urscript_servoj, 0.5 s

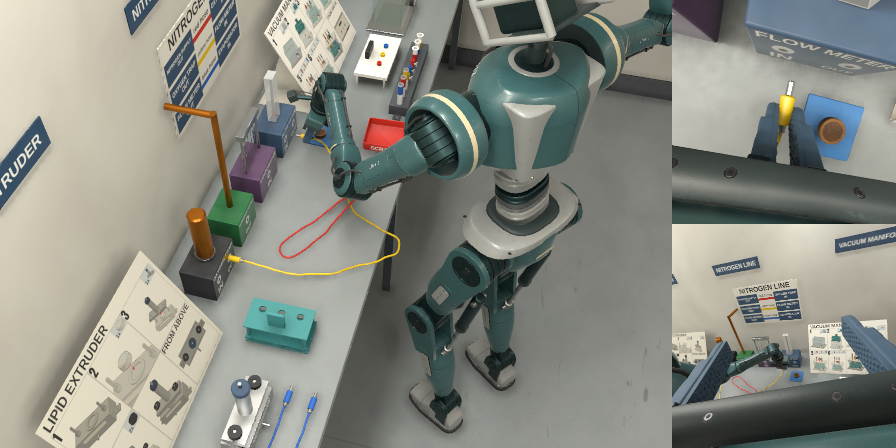R joints -2 73 77 118 -45 76 -5, 262 -333 658, 64 76 -7, 76 -64 3, 110. L joints 35 13 -34 78 11 -93 63, 561 193 66, 28 19 -94, 59 -81 1, 12. Torso joints 479. Base. Camera -687 1049 1497, 51 -39 -77, -61 -79 -1
servoj([-0.0402, 1.2827, 1.3360, 2.0531, -0.7909, 1.3258, -0.0852]) # right
rq_move(0) # right
servoj([0.6175, 0.2336, -0.5855, 1.3663, 0.1986, -1.6232, 1.1027]) # left
rq_move(228) # left
set_torso([0.479])
set_base([0.000, 0.000, 0.0000])

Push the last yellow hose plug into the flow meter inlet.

servoj([0.6288, 0.2644, -0.5616, 1.3257, 0.2234, -1.5811, 1.0528]) # left
rq_move(255) # left
set_base([0.000, 0.000, -0.0001])
